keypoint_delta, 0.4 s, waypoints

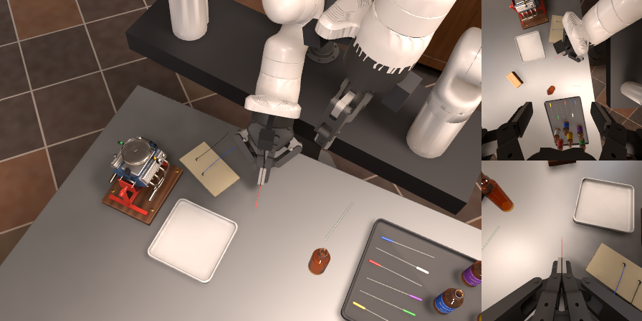R 59 810 444, -12 82 -55, -98 0 22, 0. L 149 553 386, -15 99 -1, 62 11 78, 85. Camera 1707, 2 87 50, 100 -2 0

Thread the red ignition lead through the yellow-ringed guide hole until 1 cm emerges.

R499490511462500507466500518 L500500500
